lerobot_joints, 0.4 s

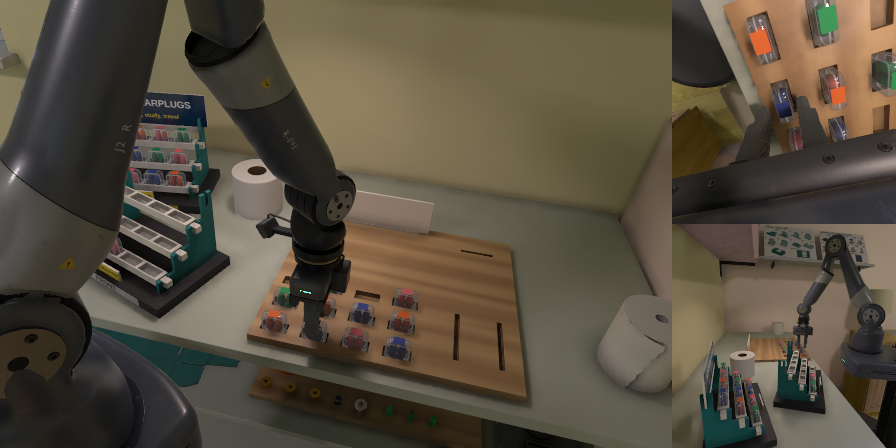R joints 20 37 112 0 30 -127, 380 -113 797, 0 0 -100, 96 29 0, 29. Torso joints 463. Base. Camera -40 -365 1320, 72 39 -58, 50 -86 5
{"j1.pos": 19.6, "j2.pos": 37.4, "j3.pos": 112.5, "j4.pos": 0.2, "j5.pos": 30.3, "j6.pos": -126.7, "grip.pos": 26, "t1.pos": 463.2, "forward.pos": 0.0, "left.pos": 0.0, "turn_left.pos": 0.0}

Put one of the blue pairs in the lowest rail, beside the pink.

{"j1.pos": 19.5, "j2.pos": 40.1, "j3.pos": 112.4, "j4.pos": 0.2, "j5.pos": 27.8, "j6.pos": -126.6, "grip.pos": 22, "t1.pos": 463.2, "forward.pos": 0.0, "left.pos": 0.0, "turn_left.pos": 0.0}
